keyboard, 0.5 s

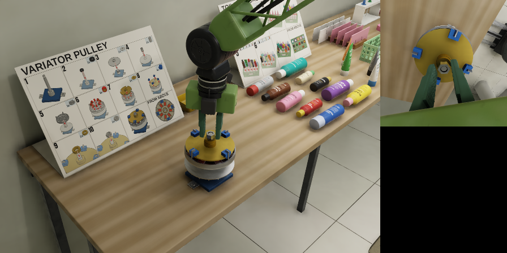R 49 566 759, 0 100 0, 97 0 -23, 27. Base. Camera 1495, 0 58 82, 100 0 0

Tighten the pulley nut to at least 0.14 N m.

> q16 x18
